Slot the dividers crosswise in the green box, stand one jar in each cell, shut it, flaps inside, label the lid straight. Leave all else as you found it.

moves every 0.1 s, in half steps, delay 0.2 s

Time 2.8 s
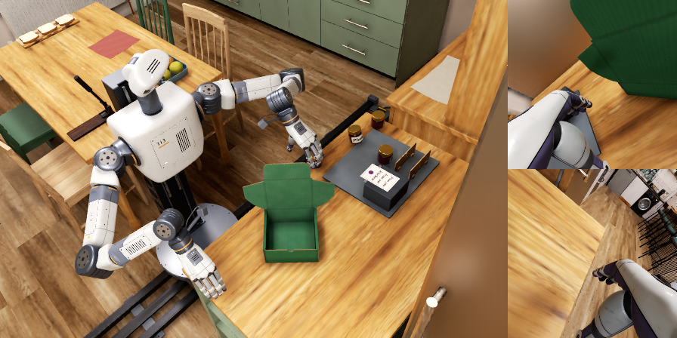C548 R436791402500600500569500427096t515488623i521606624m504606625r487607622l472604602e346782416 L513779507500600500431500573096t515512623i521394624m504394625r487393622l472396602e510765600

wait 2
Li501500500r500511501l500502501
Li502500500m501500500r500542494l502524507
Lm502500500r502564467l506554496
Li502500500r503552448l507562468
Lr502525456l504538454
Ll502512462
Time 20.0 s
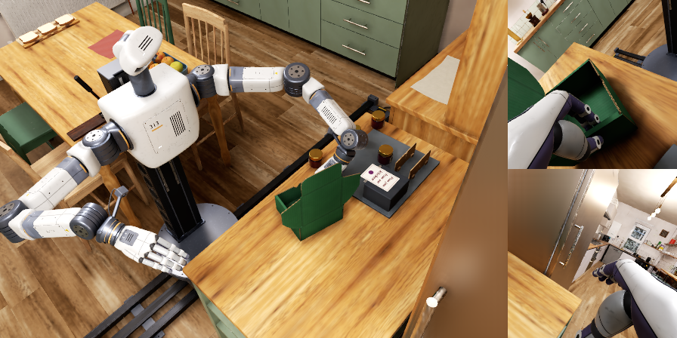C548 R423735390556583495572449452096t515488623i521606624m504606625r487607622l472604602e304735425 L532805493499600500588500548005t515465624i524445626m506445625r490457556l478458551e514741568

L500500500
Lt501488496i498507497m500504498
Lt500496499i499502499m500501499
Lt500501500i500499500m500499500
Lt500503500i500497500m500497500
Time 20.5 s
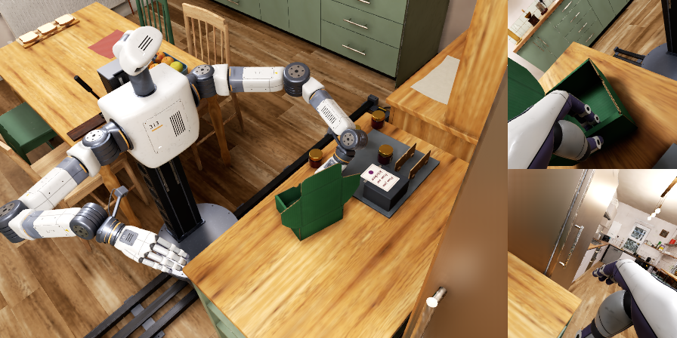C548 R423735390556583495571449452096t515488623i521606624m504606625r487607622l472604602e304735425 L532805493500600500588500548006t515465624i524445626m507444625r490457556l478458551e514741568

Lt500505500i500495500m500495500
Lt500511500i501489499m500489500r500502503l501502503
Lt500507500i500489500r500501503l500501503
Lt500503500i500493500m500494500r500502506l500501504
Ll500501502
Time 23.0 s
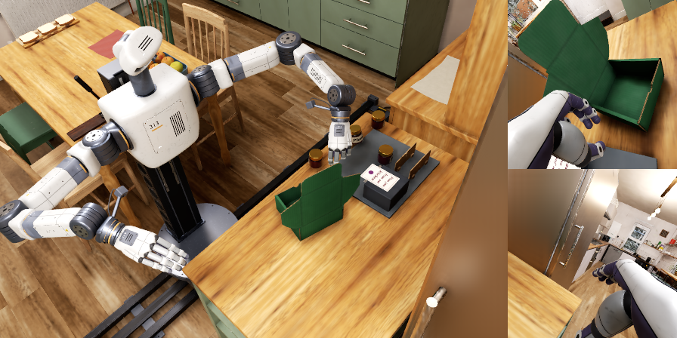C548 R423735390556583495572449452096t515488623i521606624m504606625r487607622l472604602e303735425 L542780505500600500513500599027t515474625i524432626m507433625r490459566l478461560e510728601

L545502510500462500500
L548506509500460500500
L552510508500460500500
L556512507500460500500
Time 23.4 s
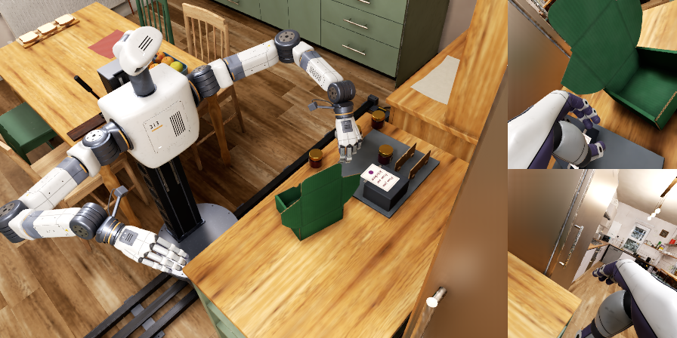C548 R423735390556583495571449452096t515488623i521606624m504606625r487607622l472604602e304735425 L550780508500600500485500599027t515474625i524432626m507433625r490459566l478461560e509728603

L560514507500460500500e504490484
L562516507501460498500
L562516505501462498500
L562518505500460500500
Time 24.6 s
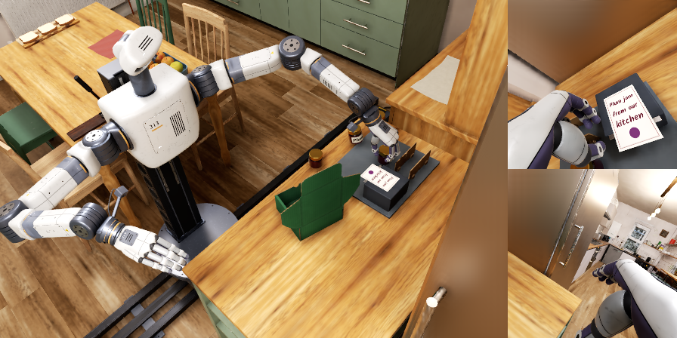C548 R423735390556583495572449452096t515488623i521606624m504606625r487607622l472604602e303735425 L585789511499600500418500557027t515474625i524432626m507433625r490459566l478461560e512725587

hold
B500503499
B500512495
B500526490
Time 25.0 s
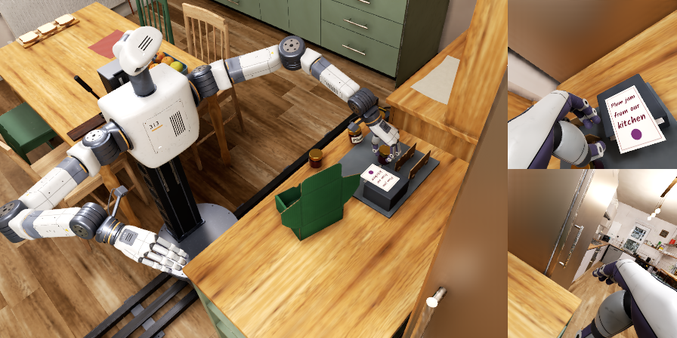C548 R423735390556583495571449452096t515488623i521606624m504606625r487607622l472604602e304735425 L585788511500600500418500557027t515474625i524432626m507433625r490459566l478461560e513725587

B499540484
B498551479
B498559476
B497565474
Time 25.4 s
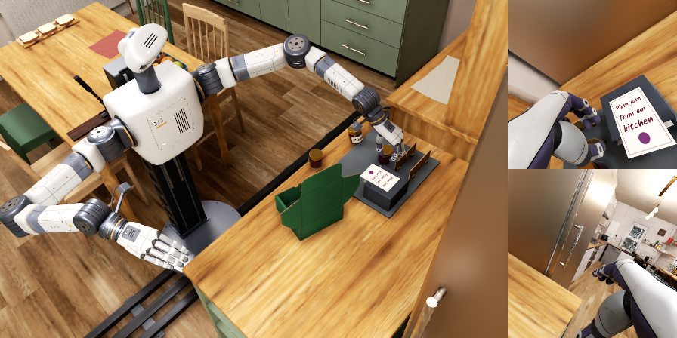C548 R425735395556583494570449450096t515488623i521606624m504606625r487607622l472604602e307735433 L590788512500600500419500559027t515474625i524432626m507433625r490459566l478461560e520725590

B495567473
B494566473
B494562475
B493553479
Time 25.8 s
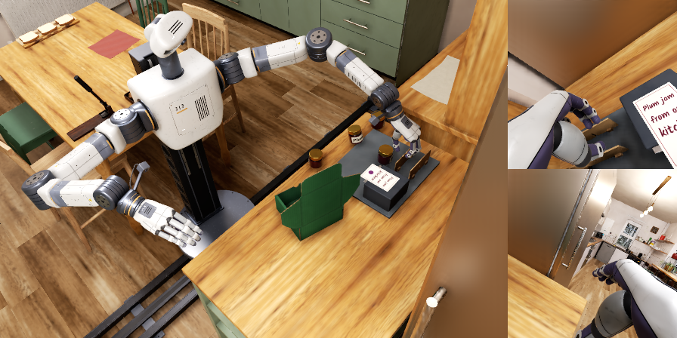C548 R432735410555583490566449445096t515488623i521606624m504606625r487607622l472604602e316735457 L605788515500600500424500565027t515474625i524432626m507433625r490459566l478461560e540725598

B493544482
B495531487
B497518492
hold
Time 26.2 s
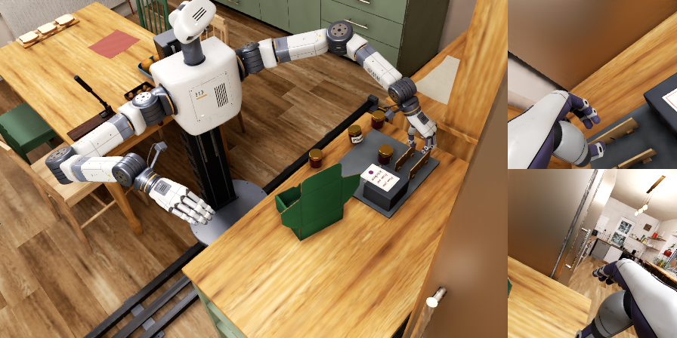C548 R439735426554583486563449441096t515488623i521606624m504606625r487607622l472604602e326735478 L618789519500600500428500569027t515474625i524432626m507433625r490459566l478461560e558725605

hold
hold
hold
hold
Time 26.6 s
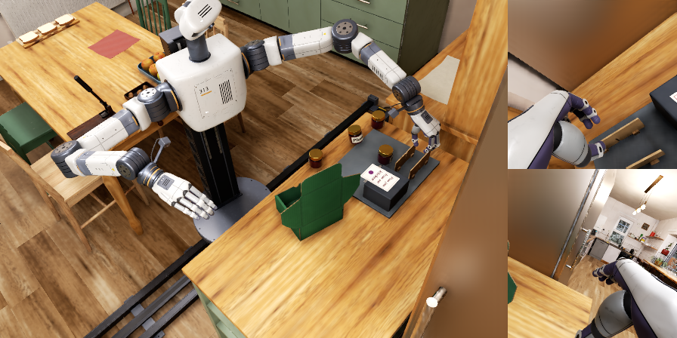C548 R439735428554583486562449440096t515488623i521606624m504606625r487607622l472604602e327735483 L620788519500600500429500570027t515474625i524432626m507433625r490459566l478461560e561725606

hold
hold
hold
L504538498t500497500i500503500m500503500
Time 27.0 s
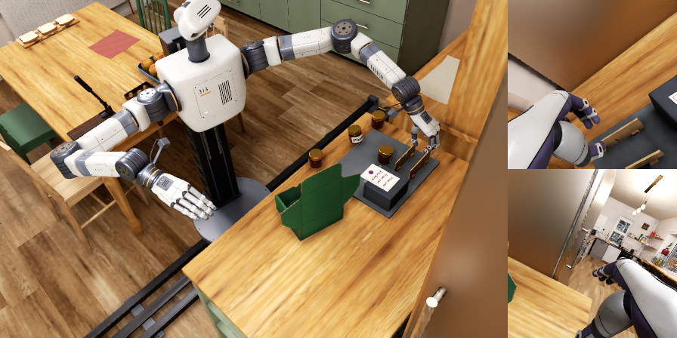C548 R439735428554583486562449440096t515488623i521606624m504606625r487607622l472604602e327735483 L620789519500600500429500570027t515474625i524432626m507433625r490459566l478461560e561725606

L507570496t501494499i499503499m500502499l501500499
L506564499t500497500i500503500m500503500l501500500
L504526498t501495499i500503500m500502500l501500499
Lt500501500i500499500m500499500l500501500
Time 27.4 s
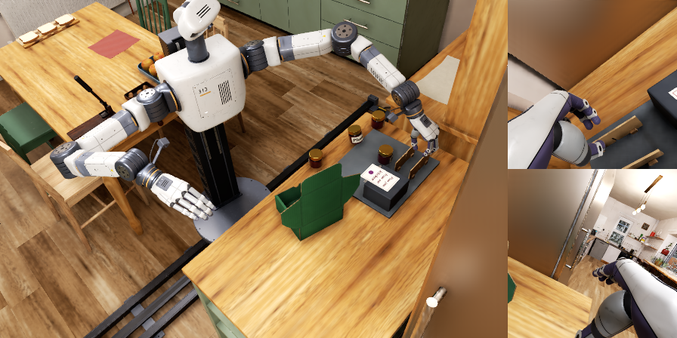C548 R439735428554583486562449440096t515488623i521606624m504606625r487607622l472604602e328735483 L620795519500600500429500570022t515472625i524435625m507435625r490459566l478461560e562728605

Li499500500m499500500
Li500499500
Lm500501500
hold
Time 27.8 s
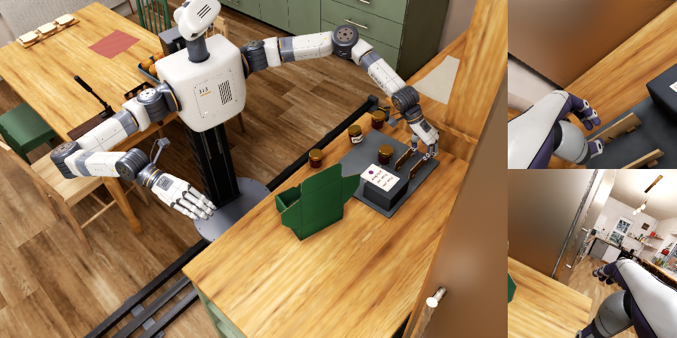C548 R439735428554583486562449440096t515488623i521606624m504606625r487607622l472604602e328735483 L621798519500600500429500570020t515470624i523435625m506435625r490459566l479461559e562730604

hold
L500500500
hold
hold
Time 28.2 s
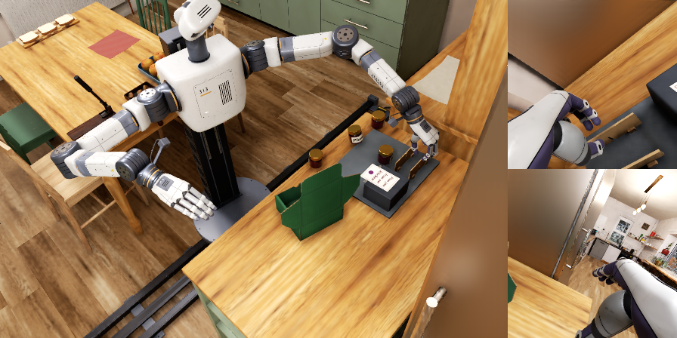C548 R439735428554583486562449440096t515488623i521606624m504606625r487607622l472604602e328735483 L621799518500600500429500570020t515471624i524436625m506436625r490459566l479461559e562730604

hold
hold
L503532496t500498500i500501500l500499500
L504560496t501493498i499504499m500503499r500500499l500499499
L504554498t500498500i500502500m500501500r500501500l501500500
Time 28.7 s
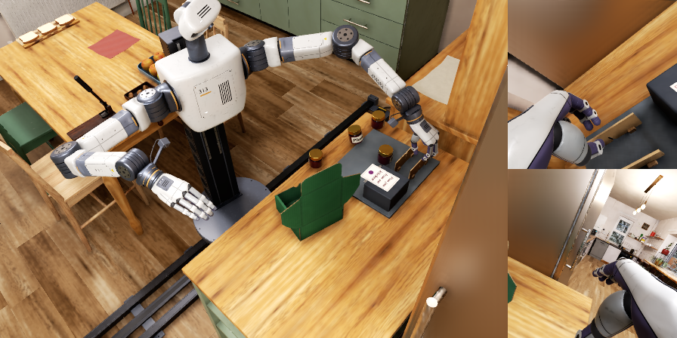C548 R439735428554583486562449440096t515488623i521606624m504606625r487607622l472604602e328735483 L621800518500600500429500570020t515470624i524436625m506436625r490459566l478461559e562730603

L504522500t500494498i500503499m500503499r500500499l501500499
Lt499501501i500501500m500501501r500500501l500500501
L498498501t500498500m500501500l500499500
Lt501494498i499503499m500503499r500500498l500500498
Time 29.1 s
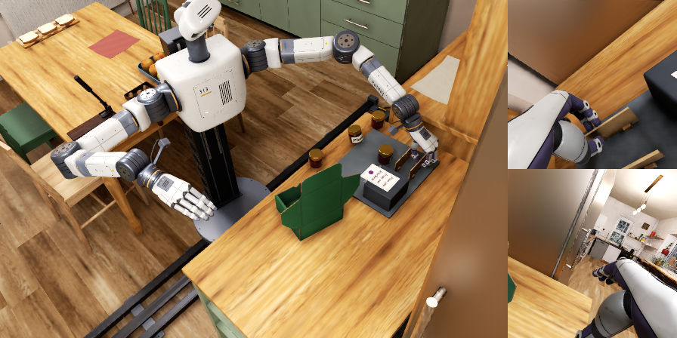C548 R439735428554583486562449440096t515488623i521606624m504606625r487607622l472604602e328735483 L622807518500600500429500570011t515465623i524439625m506438624r490460565l479461559e562734602

Lt500498501i500503501m500504501r500500501l501500500
Lm500503501r500500501
Lt499501502i501502501m500503501l500500502
Lt500497501i500506500m500505500
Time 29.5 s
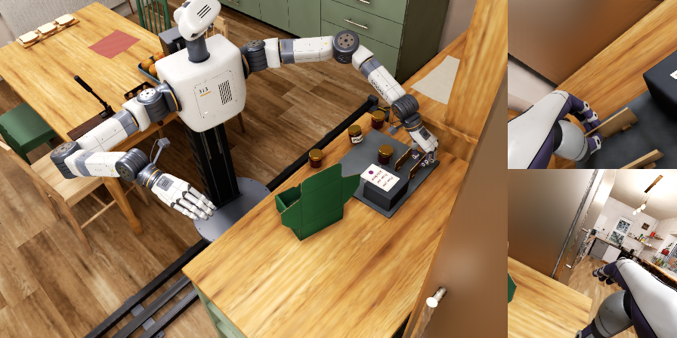C548 R439735428554583486562449440096t515488623i521606624m504606625r487607622l472604602e328735483 L622807518500600500429500570007t516463623i523441625m506441625r490460565l479461558e562734602

Lt500495500i500506500m500505500
Lt500494500i500506500m500506500
L500488500t500496499i500502499m500502499e500490500
L500468500t501491496i499504497m499503497r500500498l500500498e498480505
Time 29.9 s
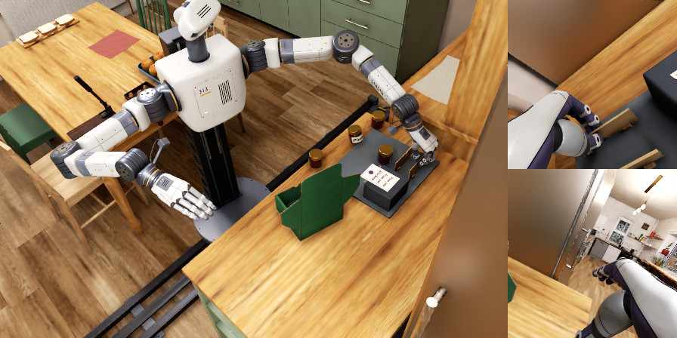C548 R439735428554583486562449440096t515488623i521606624m504606625r487607622l472604602e328735483 L622807518500600500429500570001t515462625i524446626m506446626r490460566l478461560e562734602

L500440500t502485494i498506497m499505496r500500497l501500497e498470510
L500414500t502485494i498507497
L492408506500494500500m500506497r500500497l501499497
L478424522500482500500t501487495r500500497
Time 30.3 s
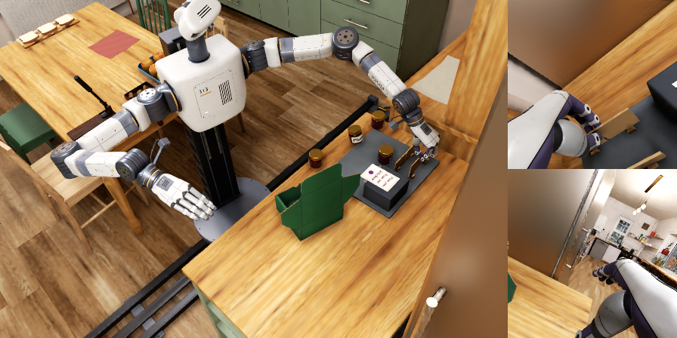C548 R439735428554583486562449440096t515488623i521606624m504606625r487607622l472604602e328735483 L622799518500600500429500570000t515460624i524446625m506446625r490460564l479461558e562730602

L466448535502472499500l500500498e497478553
L461466539500466500500r500500497l500500498
L467480532501452502500
L484494517501430502500r500499497l500499498e499494485
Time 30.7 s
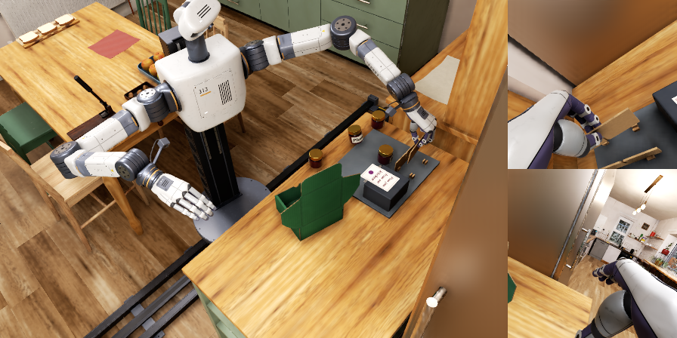C548 R439735428554583486562449440096t515488623i521606624m504606625r487607622l472604602e328735483 L617785523501600500420501560000t515460624i524446625m507446625r490460561l479460555e561724610

L495500503501412502500e500496446
L500504496500404500500r500499498l500499498
L500500496502406499500
L499502498503404501500r500499498l500499498e487492402
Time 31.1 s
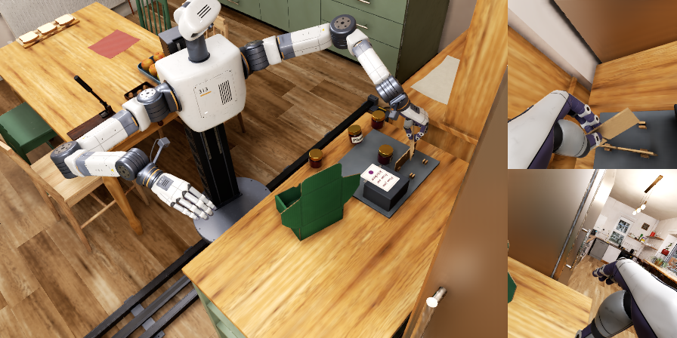C548 R439735428554583486562449440096t515488623i521606624m504606625r487607622l472604602e328735483 L614783526500600499401500514000t515460624i524446625m507446625r490459558l478459553e561723610

L499502498501404502500
L499502498501404502500
L493516504503424501500
L484536512503460501500
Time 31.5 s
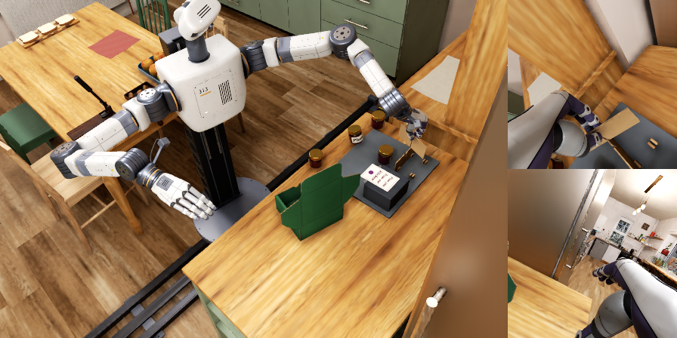C548 R439735428554583486562449440096t515488623i521606624m504606625r487607622l472604602e328735483 L614783526500600499414500450000t515460624i524446625m507446625r490458556l478458551e559721592

L482542518500488500500
L489524514
Le501494502
hold
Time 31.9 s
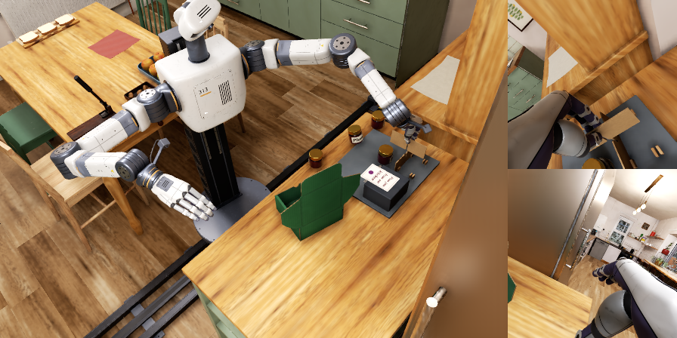C548 R439735428554583486562449440096t515488623i521606624m504606625r487607622l472604602e328735483 L611789528500600500430500429000t515460624i524446625m507446625r490458556l478458551e558726584

hold
L500508496504500496500
L503516496506498490500
L503524496
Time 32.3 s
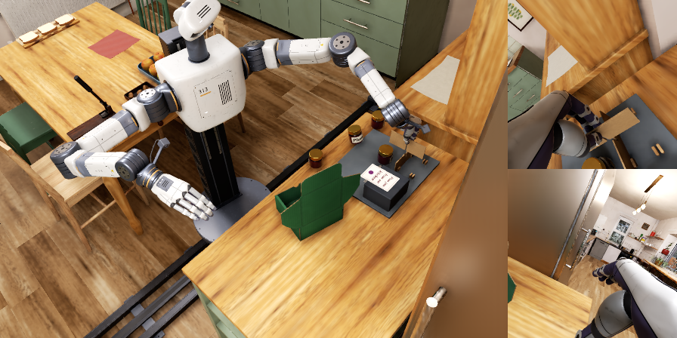C548 R439735428554583486562449440096t515488623i521606624m504606625r487607622l472604602e328735483 L611789528500600500430500429000t515460624i524446625m507446625r490458556l478458551e558725584

L502528499
L500534500
L500538500
L500544500
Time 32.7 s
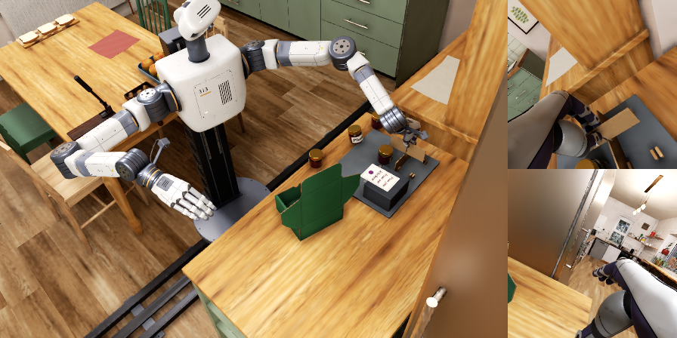C548 R439735428554583486562449440096t515488623i521606624m504606625r487607622l472604602e328735483 L611794528504600503430505428000t515460624i524446625m507446625r490458556l478458551e557727582

L500544500
L500534500
hold
hold
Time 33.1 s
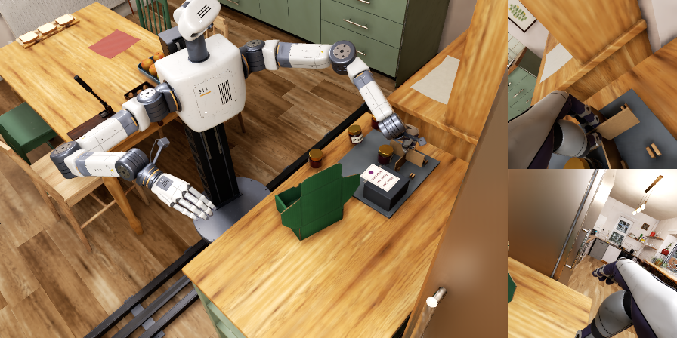C548 R439735428554583486562449440096t515488623i521606624m504606625r487607622l472604602e328735483 L612802528505600503430505428000t515459624i524446625m507446625r490458556l478458551e557732581

hold
hold
Lt501494498i499504499m499503499
Lt500501500i500501500m500501500
Lt500502500i500498500m500498500
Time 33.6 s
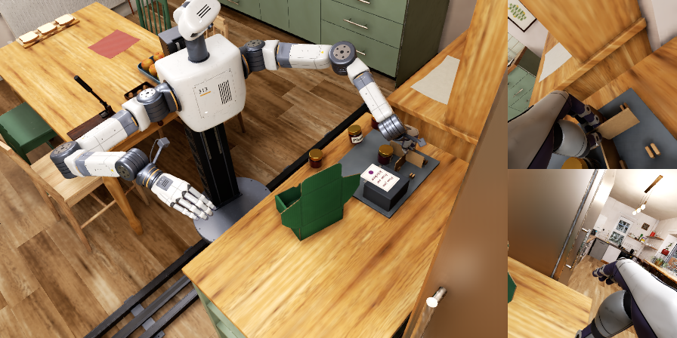C548 R439735428554583486562449440096t515488623i521606624m504606625r487607622l472604602e328735483 L611802528505600502430505428000t515459624i524446625m507446625r490458556l478458551e557732581

Lt500504500i500496500m501496500
Lt500511500i500488500m500489500r500501502l500501501
Lt500514500i500488499m500489500r500503503l501503503
Lt500516501i500493499m500493500r500501506l500501504
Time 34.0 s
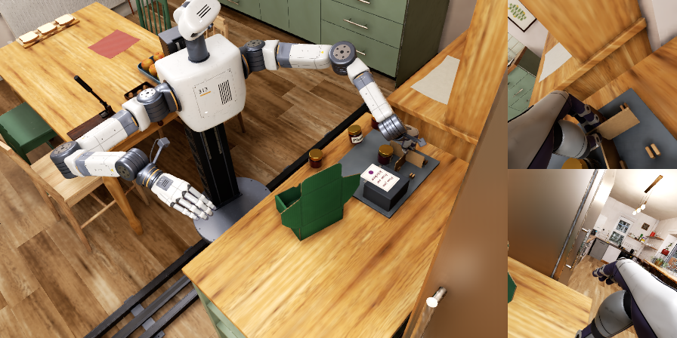C548 R439735428554583486562449440096t515488623i521606624m504606625r487607622l472604602e328735483 L612802528505600502430505428002t515460624i524444626m507444625r490458556l478458551e557732581

Lt500513501i500498500m500498500r500501504l500501503
L506504495497500504500t500510501r500500503l500501506
L517500485492500511500t500507501i500501500r500500502
L524494477486502516500t500504501i500501500r500500502
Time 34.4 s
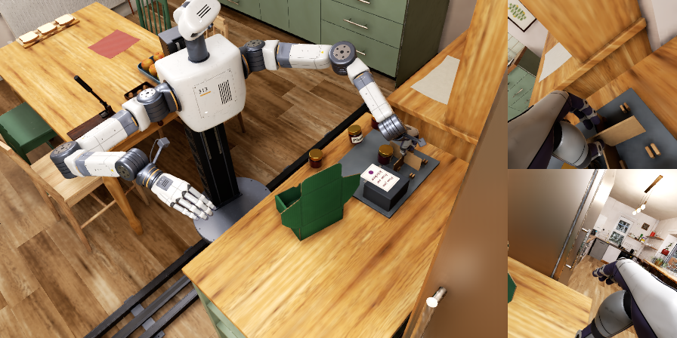C548 R439735428554583486562449440096t515488623i521606624m504606625r487607622l472604602e328735483 L611802528505600502430505428024t515473623i524434625m507434625r490460561l478460554e557732581

L528488475484502517500t500500501r500500502
L522502480484502517500t500494500r500500502
L507532488486500516500t500493500r500500502
L499552494488500512500
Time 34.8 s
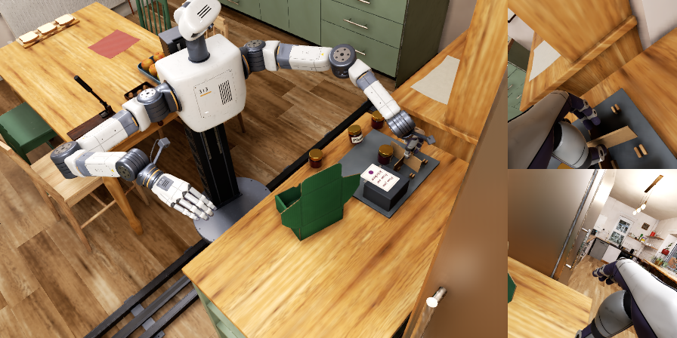C548 R439735428554583486562449440096t515488623i521606624m504606625r487607622l472604602e328735483 L615801524495600494430492429029t515479624i524435625m507434625r490460564l478461559e557733578

L499550498l501500500
L502542499e496518493
L500538500e495514494
L500530500
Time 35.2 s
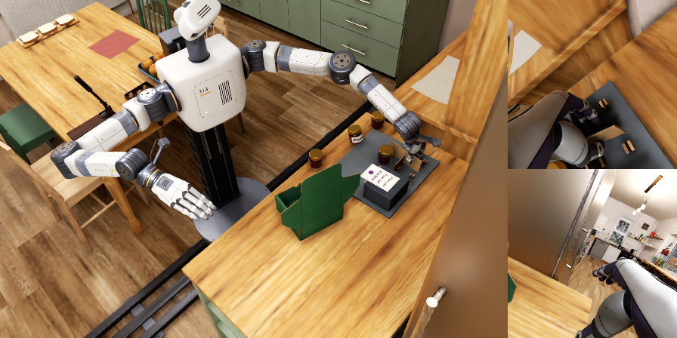C548 R439735428554583486562449440096t515488623i521606624m504606625r487607622l472604602e328735483 L616809522486598487431481430023t515472624i524435625m507434625r490460565l478461559e556739576

Lr499499501
L503506496502500499500
L504462498509500491500r499499502
L496434506514500484500r500499502
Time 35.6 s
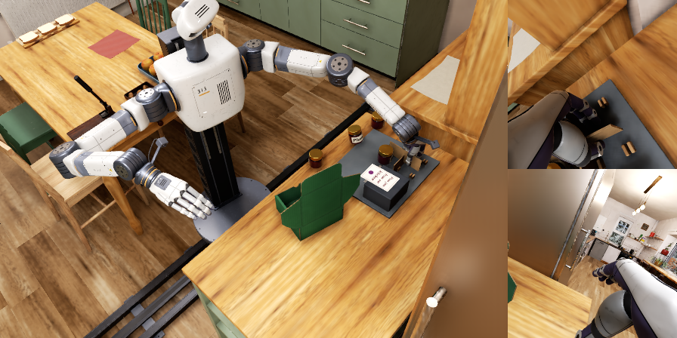C548 R438735428554583485562449440096t515488623i521606624m504606625r487607622l472604602e328735483 L616811522488598488431483430023t515472624i524435625m507434625r490461565l479461559e555740574

L478428520517500480500r500500501
L460456536514500484500e514452547
L450488552r500500499
L455520549
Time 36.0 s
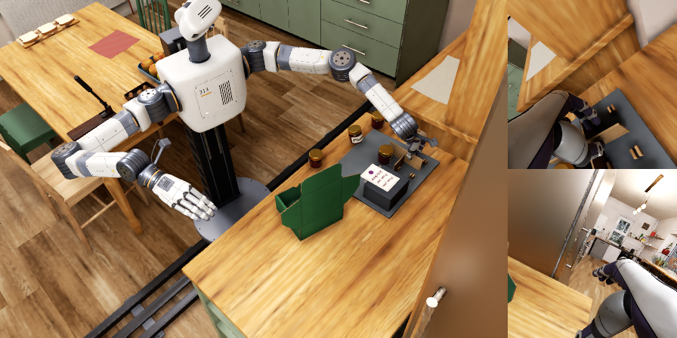C548 R440735428554583486562449440096t515488623i521606624m504606625r487607622l472604602e328735483 L615801524496600497430495429023t515472624i524435625m507434625r490460567l479461559e556734577

L476546528
L492546506
L499526498
hold
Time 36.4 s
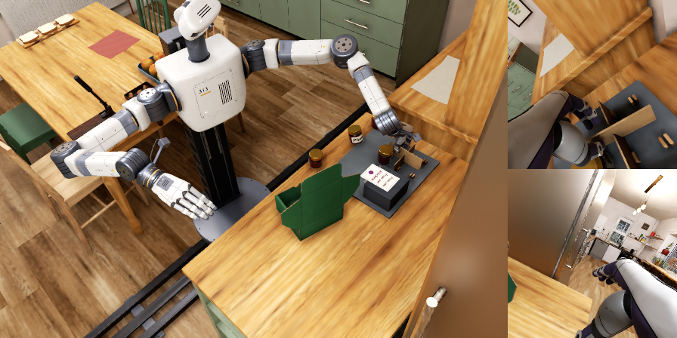C548 R440735428554583486562449440096t515488623i521606624m504606625r487607622l472604602e328735483 L607803533500600500430500429023t515472624i524435625m507434625r490460566l479461559e560730588

hold
hold
hold
hold
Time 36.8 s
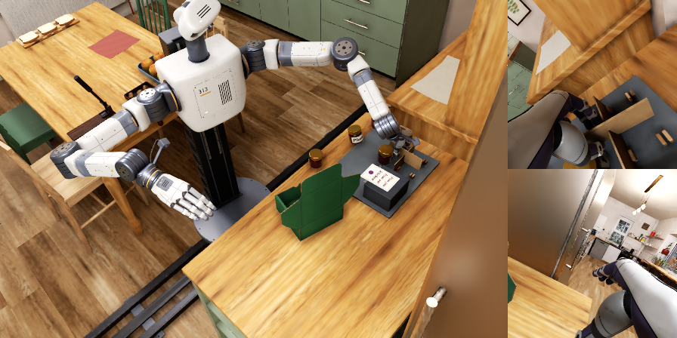C548 R439735428554583486562449440096t515488623i521606624m504606625r487607622l472604602e327735483 L607807532500600500430500429023t515472624i524435625m507434625r490460566l479461559e559732587

L499460498
L500424500e499462512
L500432500
L498474501
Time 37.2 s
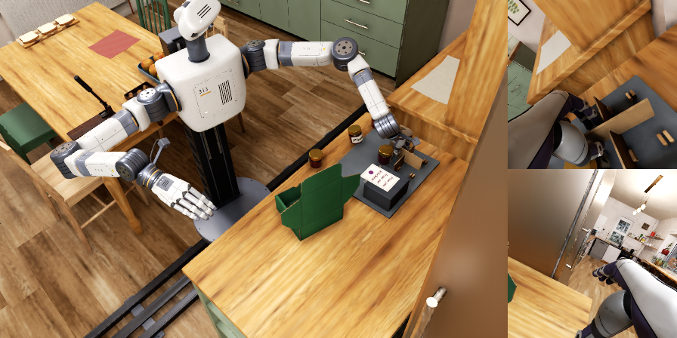C548 R439735428554583486562449440096t515488623i521606624m504606625r487607622l472604602e327735483 L607805532500600500430500429023t515472624i524435625m507434625r490460566l479461559e559731588

hold
hold
hold
L504498496489500510500t500495500i500505500m500505500
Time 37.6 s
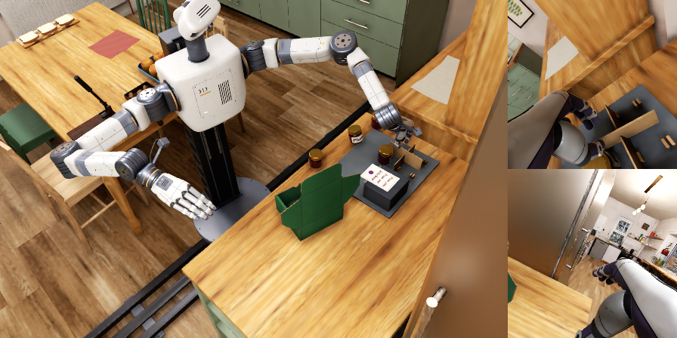C548 R439735428554583486562449440096t515488623i521606624m504606625r487607622l472604602e327735483 L607796532500600500430500429023t515472624i524435625m507434625r490460566l479461559e559726589

L511496490478500520500
L517496489474500524500t500495500i500505500m500505500
L516498488475500526500t500496500i500506500m500505500
L515498486475500526500t500496500i500505500m500505500
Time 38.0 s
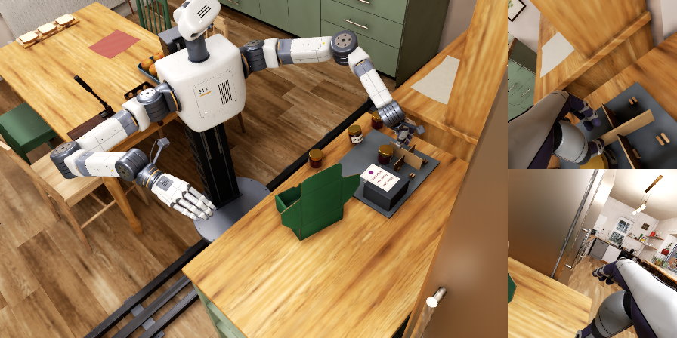C548 R439735428554583486562449440096t515488623i521606624m504606625r487607622l472604602e327735483 L607796531493600493430491429016t515469624i524438626m507438625r490460566l479461559e560727590

L513498487474500524500t500496500i500506500m500505500
L509498491483500515500t500496500i500506500m500505500
Lt500496500i500505500m500505500
Lt500495500m500505500
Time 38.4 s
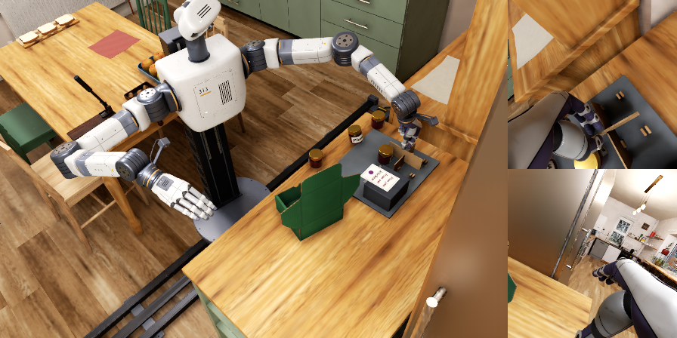C548 R439735428554583486562449440096t515488623i521606624m504606625r487607622l472604602e328735483 L610795528476594476434466433005t515464624i524444626m507444625r490460566l479461559e560730592

Lt500495500
Lt500497499i499503499m499502499
Lt501489496i498506497m499506497r500500498l500499499
Lt501489495r500500497l501500497
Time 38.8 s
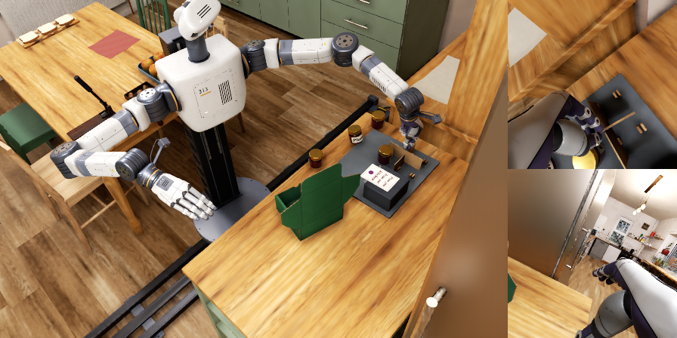C548 R439735428554583486562449440096t515488623i521606624m504606625r487607622l472604602e327735483 L610795527473593473435462434000t515460625i524449626m507449626r490460566l479461559e561730592

Lt500496499i500502499m500502499r500500497l501500497
Lr500500497l501500497
L498500501r500500497
Lr500499498
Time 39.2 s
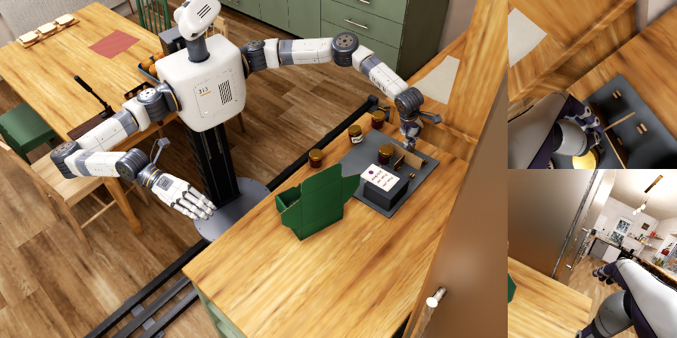C548 R439735428554583486562449440096t515488623i521606624m504606625r487607622l472604602e327735483 L610795527474593473435463434000t515458624i524450625m506450625r490460563l479461556e561730592

Ll500499499
Lr500499499
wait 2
L496502497511500490500
L496502496521500479500
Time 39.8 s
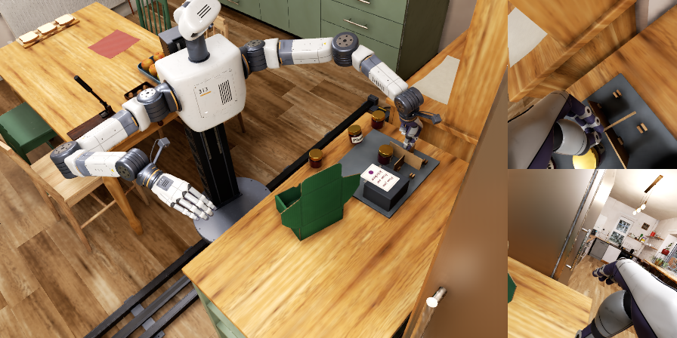C548 R439735428554583486562449440096t515488623i521606624m504606625r487607622l472604602e327735483 L610795527474593473435463434000t515458624i524450625m506450625r490459561l479460554e561730593

L494502492527500473500e489484468
L495502494527500473500
L496502496527500473500
L496506497528500475500
